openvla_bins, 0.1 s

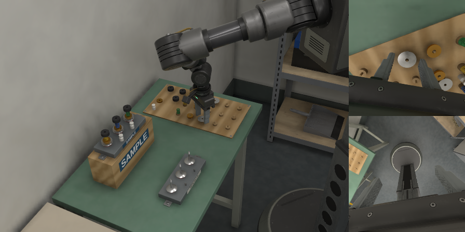R 589 -497 1555, 5 77 64, 93 -28 26, 110. L 112 2 1704, 6 77 64, -50 -53 68, 50. Base. Camera 1125, -5 -77 -64

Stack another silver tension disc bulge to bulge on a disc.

128 128 128 128 128 128 255 128 128 128 128 128 128 115 128 128 128
